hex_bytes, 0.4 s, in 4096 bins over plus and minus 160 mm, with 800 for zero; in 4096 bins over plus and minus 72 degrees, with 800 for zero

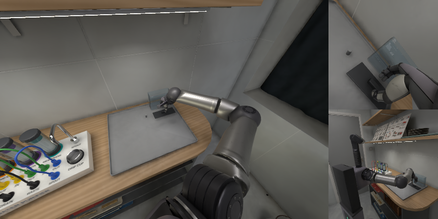R -1 500 514, -1 100 -1, -39 0 92, 32, tips 13 17 104, 20 62 105, 6 62 105, -8 34 55. Base. Head -43 45. Camera 1411, 0 70 71, 100 0 0

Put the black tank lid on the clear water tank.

7E68448EC80180280FB4B80182E7FE8047B48048007BD800800800800800800800800800
